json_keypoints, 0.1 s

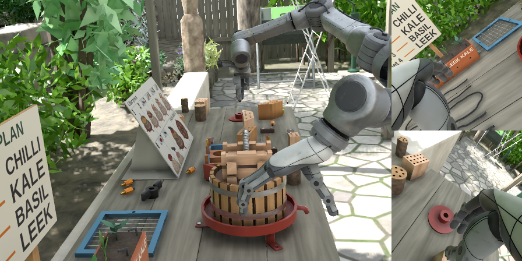R 401 -812 128, 2 0 -100, -29 -96 -1, 29, tips 15 28 134, 25 74 135, 7 74 136, -11 43 71. L 587 387 203, 3 -1 -100, -96 27 -3, 104, tips 7 27 126, 25 -129 125, 7 -129 125, -12 -129 121. Base. Camera 833 1143 602, -11 -95 -29, -99 14 -7
{"right": {"points": [398.2, -812.4, 248.0, 408.1, -788.6, 128.2, 393.7, -836.0, 127.9], "thumb": [14.8, 28.0, 134.2], "index": [25.4, 73.7, 135.3], "middle": [7.3, 73.6, 135.5], "ring": [-10.6, 43.3, 71.2]}, "left": {"points": [583.2, 389.0, 323.4, 527.3, 403.9, 201.5, 646.5, 370.9, 205.5], "thumb": [6.8, 26.6, 125.6], "index": [25.2, -128.8, 124.6], "middle": [6.5, -128.5, 125.3], "ring": [-11.6, -129.2, 121.1]}, "base": [0.0, 0.0, 0.000]}

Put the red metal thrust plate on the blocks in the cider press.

{"right": {"points": [388.2, -878.7, 238.0, 397.2, -855.2, 118.1, 382.8, -902.7, 118.0], "thumb": [14.9, 28.0, 134.3], "index": [25.6, 73.8, 136.0], "ring": [-10.6, 43.3, 71.3]}, "left": {"points": [583.3, 389.3, 323.3, 527.4, 404.0, 201.4, 646.5, 370.9, 205.4], "thumb": [7.2, 25.9, 125.9], "middle": [6.5, -128.5, 125.6], "ring": [-11.4, -130.1, 121.1]}}
